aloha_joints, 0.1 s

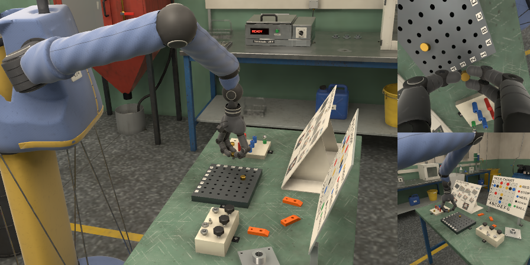R joints 109 15 -127 103 -55 11 37, 727 -8 70, -1 0 -100, -75 66 1, 9, tips 0 -17 158, 15 14 160, -15 14 160. Torso joints 749. Base. Camera 871 -1678 945, -15 90 -42, 99 14 -6
[1.897, 0.258, -2.210, 1.803, -0.967, 0.193, 0.645, 0.06, 0.000, -0.017, 0.158, 0.015, 0.014, 0.160, -0.015, 0.014, 0.160, 0.749, 0.000, 0.000, 0.000]

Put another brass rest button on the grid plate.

[1.903, 0.329, -2.228, 1.812, -0.978, 0.187, 0.580, 0.00, 0.000, -0.014, 0.157, 0.015, 0.012, 0.159, -0.015, 0.012, 0.159, 0.750, 0.000, 0.000, 0.000]
